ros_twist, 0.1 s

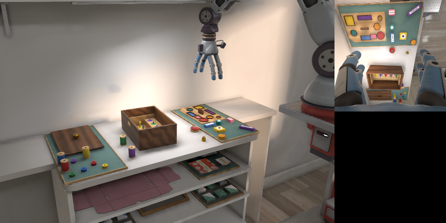R 442 -448 271, 0 0 -100, 0 100 0, 126, tips 18 -74 147, 18 74 147, -18 74 147, -18 -74 147. Base. Camera 1255 679 601, -44 -82 -35, -88 47 0

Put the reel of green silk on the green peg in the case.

twist: {linear: {x: 0.000, y: 0.000, z: 0.000}, angular: {x: 0.00, y: 0.00, z: 0.00}}
gripper: {position: 0.126}
thumb: {thumb_x: 0.000, thumb_y: 0.000, thumb_z: 0.000}
index: {index_x: 0.000, index_y: 0.000, index_z: 0.000}
middle: {middle_x: 0.000, middle_y: 0.000, middle_z: 0.000}
ring: {ring_x: 0.000, ring_y: 0.000, ring_z: 0.000}
cmd_vel: {linear: {x: 0.202, y: 0.003}, angular: {z: -0.01}}
